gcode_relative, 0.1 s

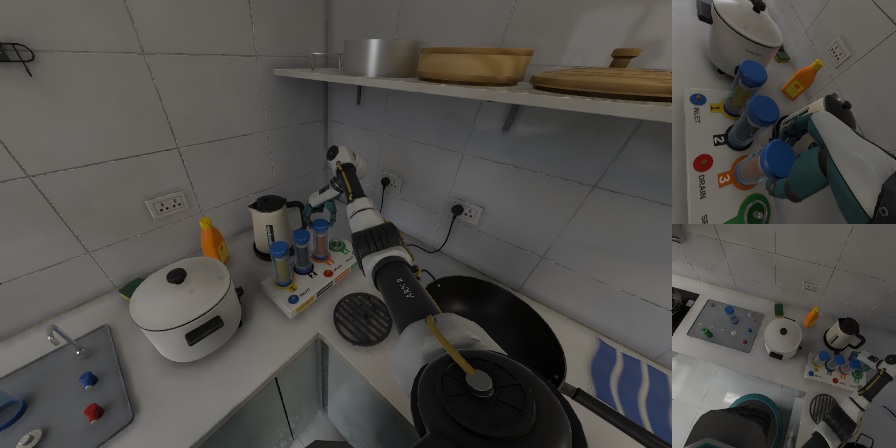R 562 -501 1001, -1 0 -100, 67 75 0, 53, tips 15 13 125, 24 81 126, 7 82 126, -10 41 66, -21 39 60. Base. Head -45 34. Camera 74 -68 1465, 56 -59 -58, -71 -71 2

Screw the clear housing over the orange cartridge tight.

G91 G1 X0.8 Y-0.5 Z-0.2 A0.1 B0.0 C1.0 S36.2
M100 (thumb) 0.2 7.9 -1.0
M100 (index) -0.1 -3.8 0.0
M100 (middle) 0.0 -4.5 -1.0
M100 (ring) 0.1 0.1 -2.3
M100 (little) 0.4 0.0 -2.5
